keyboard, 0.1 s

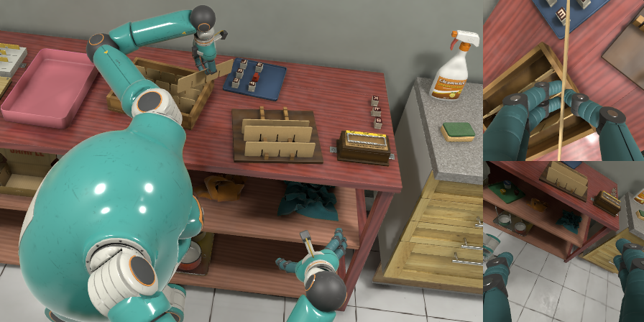R 222 971 680, 5 60 80, 89 -40 24, 126, tips 0 -75 146, 12 74 147, -12 74 147. L -43 1017 1389, 5 96 29, 60 21 -77, 0, tips 0 7 145, 12 -7 147, -12 -7 146. Base. Camera 1998, 5 72 70, 100 -7 0

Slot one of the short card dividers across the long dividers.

L> a23 w6 q4
